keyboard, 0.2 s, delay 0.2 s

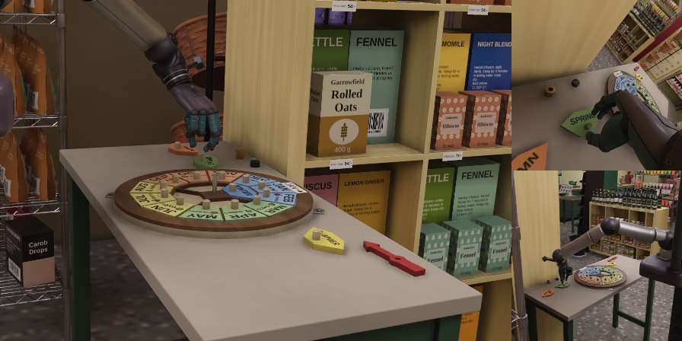R -106 386 1643, 0 100 0, 80 0 -60, 32, tips 15 23 124, 24 70 125, 6 70 125, -10 41 66, -21 39 60. Base. Camera 437, 1 26 97, 100 -5 0

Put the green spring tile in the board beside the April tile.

> f7 x6 thumb 0 6 0 index 0 -5 0 middle 0 -5 0
